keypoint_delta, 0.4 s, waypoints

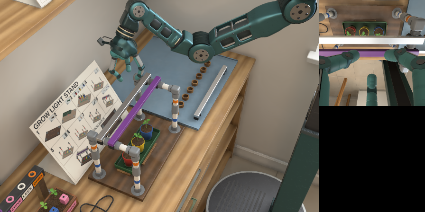R -113 943 1091, 9 99 -6, 83 -5 56, 49, tips 0 -33 152, 29 17 153, -29 17 153. Base. Camera 1327, 0 71 70, 100 0 0

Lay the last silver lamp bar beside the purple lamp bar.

R598543606483498506490502510t500500500i500500500m500500500 B500500500
